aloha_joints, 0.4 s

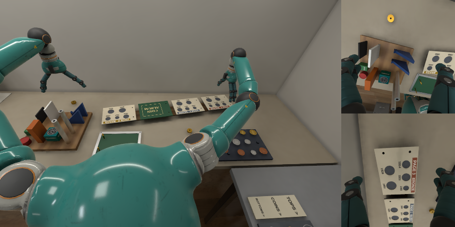R joints 87 89 -35 52 -99 108 -13, 516 -617 111, 0 0 -100, -100 2 0, 126, tips 0 -86 139, 12 85 140, -12 85 140. L joints 136 66 -87 68 -71 101 -57, 608 261 189, 0 0 -100, 0 -100 0, 126, tips 0 88 137, 12 -87 138, -12 -87 138. Torso joints 353. Base. Camera -146 -48 651, 69 -23 -68, -27 -96 6
[2.367, 1.144, -1.526, 1.187, -1.246, 1.762, -1.002, 1.00, 0.000, 0.088, 0.137, 0.012, -0.087, 0.138, -0.012, -0.087, 0.138, 1.520, 1.550, -0.607, 0.915, -1.720, 1.884, -0.228, 1.00, 0.000, -0.086, 0.139, 0.012, 0.085, 0.140, -0.012, 0.085, 0.140, 0.353, 0.000, 0.000, 0.000]

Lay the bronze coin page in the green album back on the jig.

[2.367, 1.144, -1.526, 1.187, -1.246, 1.762, -1.002, 1.00, 0.000, 0.088, 0.137, 0.012, -0.088, 0.138, -0.012, -0.087, 0.139, 1.428, 1.554, -0.598, 0.951, -1.677, 1.812, -0.208, 1.00, 0.000, -0.086, 0.139, 0.012, 0.085, 0.140, -0.012, 0.085, 0.140, 0.353, 0.000, 0.000, 0.000]
